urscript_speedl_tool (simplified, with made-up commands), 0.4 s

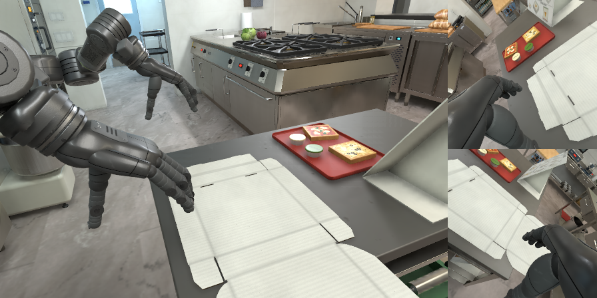R -128 237 303, 0 100 0, 93 0 38, 96, tips 15 -12 123, 21 106 124, 4 106 125, -13 107 122, -28 104 102. L -146 230 674, 0 100 0, -93 0 -38, 96, tips 15 12 123, 21 -106 124, 4 -106 125, -13 -107 122, -28 -104 102. Base. Camera 1279, -3 46 89, 100 6 0

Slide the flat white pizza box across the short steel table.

right: speedl(in_tool([0.000, 0.000, 0.000, 0.00, 0.00, 0.00]), a=5)
right: rq_move(0)
right: set_thumb([0.000, 0.000, 0.000])
right: set_index([0.000, 0.000, 0.000])
right: set_middle([0.000, 0.000, 0.000])
right: set_ring([0.000, 0.000, 0.000])
right: set_little([0.000, 0.000, 0.000])
left: speedl(in_tool([0.000, 0.000, 0.000, 0.00, 0.00, 0.00]), a=5)
left: rq_move(0)
left: set_thumb([0.000, 0.000, 0.000])
left: set_index([0.000, 0.000, 0.000])
left: set_middle([0.000, 0.000, 0.000])
left: set_ring([0.000, 0.000, 0.000])
left: set_little([0.000, 0.000, 0.000])
set_base([0.006, 0.217, -0.356])
